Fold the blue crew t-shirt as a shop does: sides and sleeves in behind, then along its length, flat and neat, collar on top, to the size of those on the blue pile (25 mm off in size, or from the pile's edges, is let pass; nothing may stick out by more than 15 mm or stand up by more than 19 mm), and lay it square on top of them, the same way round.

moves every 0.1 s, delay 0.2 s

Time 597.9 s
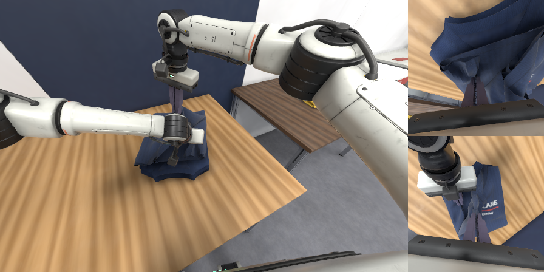C545 R479580362486598511409483538004e549520309 L491614356506581559401498512004e421533293 E492545

hold
L496501500499500501515
L493501501
L494501501
hold
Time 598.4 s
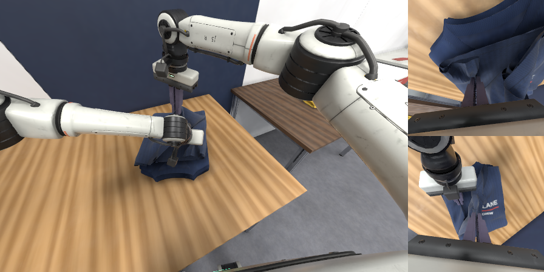C545 R479580362486598511409483538004e549520309 L490614356506581558401498513004e420533293 E492545

hold
hold
hold
hold
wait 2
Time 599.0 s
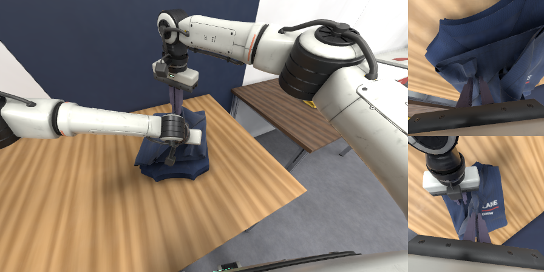C545 R479580362486598511409483538004e549520309 L489614356506581558401498513018e420533293 E492545

L497501500500499499516
L495501501
L495501501
hold
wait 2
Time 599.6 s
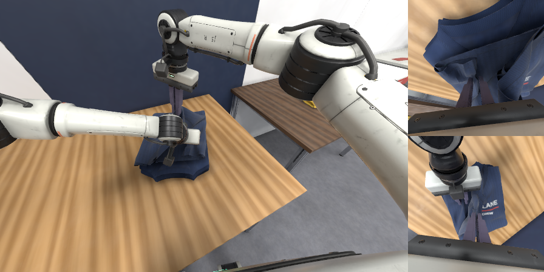C545 R479580362486598511409483538004e549520309 L488614357506581558401499512024e418533292 E492545

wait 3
L502500499500500500494
L503499499
L504498500500501500500
hold
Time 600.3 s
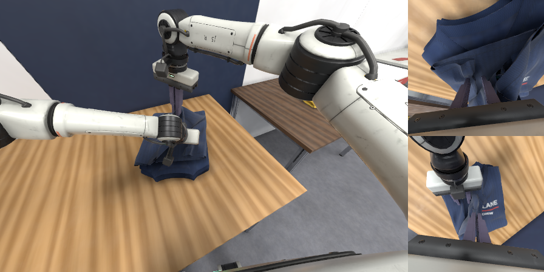C545 R479580362486598511409483538004e549520309 L488614356506581559401498512034e418533292 E492545

L499499500500500500496
L497499501
L494500501
L492500501
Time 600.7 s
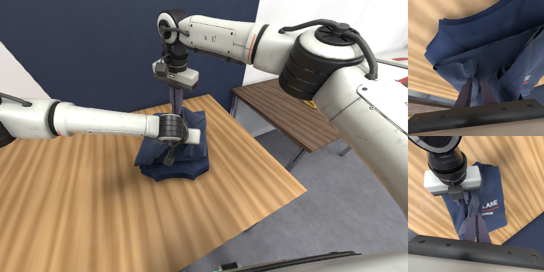C545 R479580362486598511409483538004e549520309 L488613356506581558401499512024e418532292 E492545

L491500501
L491499501
L492498499
L494497497
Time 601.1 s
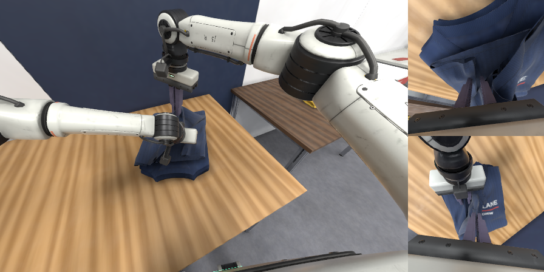C545 R479580362486598511409483538004e549520309 L485613357506581558401499512024e415532291 E492545

L496492494500499501500
L498487490
L499486487499498500500
L498488485498497499500
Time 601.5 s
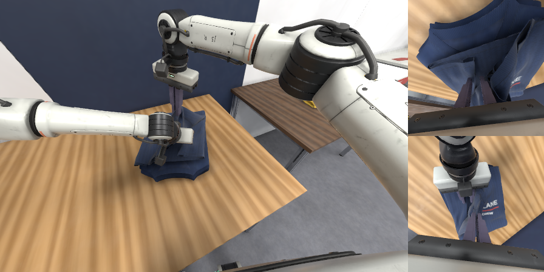C545 R479580362486598511409483538004e549520309 L482611355505581559401498512024e413530289 E492545

L499490483498497499500
L501491480499497500500
L502491478499497500500
L502493477498498500500
